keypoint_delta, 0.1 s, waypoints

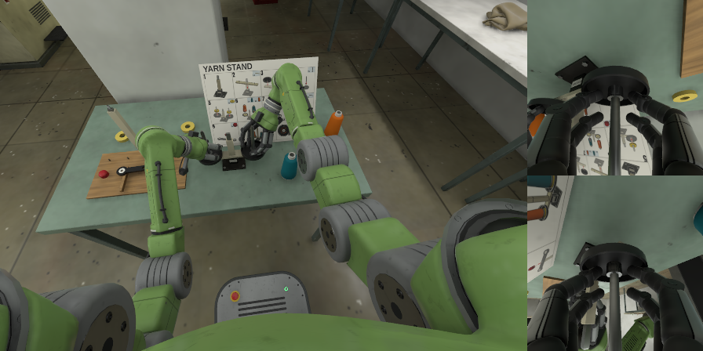R -45 567 473, -46 77 -44, 69 0 -73, 34, tips 18 -25 147, 18 25 146, -18 25 146, -18 -25 147. L -192 566 470, 26 77 59, -91 0 42, 34, tips 18 25 146, 18 -25 146, -18 -25 147, -18 25 146. Base. Camera 649, 0 85 53, 100 0 0

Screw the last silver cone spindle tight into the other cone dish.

R500498502508500491492500508t500507500i500494500m500494500r500506500 L501498499507500498489500507t500495500i500506500m500506500r500494500 B500500500
